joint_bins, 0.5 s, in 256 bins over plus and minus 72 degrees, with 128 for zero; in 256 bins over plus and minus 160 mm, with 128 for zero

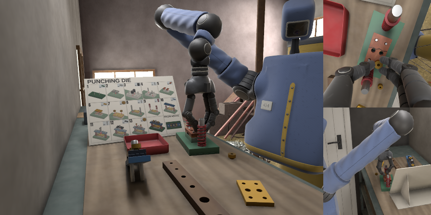R joints 134 22 -109 124 -65 33 13, 557 -2 92, 0 1 -100, -100 2 0, 9, tips 0 -16 175, 15 16 177, -15 15 177. Torso joints 457. Camera 1019 637 281, -43 -89 -15, -90 44 -3

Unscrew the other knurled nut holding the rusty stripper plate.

129 128 128 128 129 128 106 27 128 109 136 128 145 134 128 143 133 128
